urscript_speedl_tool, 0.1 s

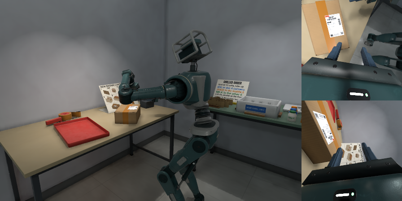R -55 351 1613, -100 0 -2, 0 -100 -1, 60. L -125 305 1411, 24 87 44, 88 0 -47, 60. Base. Camera 552, 0 24 97, 100 0 0

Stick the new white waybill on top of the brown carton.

halt
